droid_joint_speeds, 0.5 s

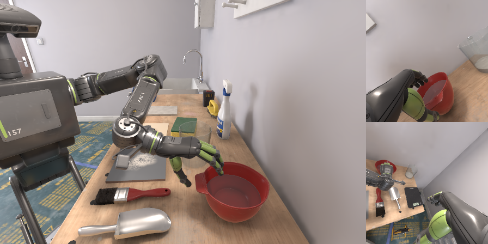R joints 150 25 -89 92 112 -100 69, 355 -57 426, 0 0 -100, 100 0 0, 96, tips 15 -12 123, 21 106 124, 4 106 125, -13 107 122, -28 104 102. L joints 111 30 -123 95 38 -86 112, 639 252 123, 42 33 -84, -67 -52 -54, 77, tips 15 -1 125, 21 -93 126, 4 -92 125, -12 -93 122, -28 -96 107. Torso joints 370. Camera 851 -41 441, -63 65 -42, 72 69 0

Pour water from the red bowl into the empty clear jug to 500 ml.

[0.00, 0.00, 0.00, 0.00, 0.00, 0.00, 0.00, 0.00, 0.000, 0.000, 0.000, 0.000, 0.000, 0.000, 0.000, 0.000, 0.000, 0.000, 0.000, 0.000, 0.000, 0.000, 0.000, -0.17, -0.05, -0.02, -0.07, -0.10, 0.00, 0.11, 0.36, 0.000, -0.011, 0.000, 0.000, 0.011, 0.000, 0.000, 0.015, 0.000, 0.000, 0.015, 0.000, 0.000, 0.015, 0.002, 0.000]
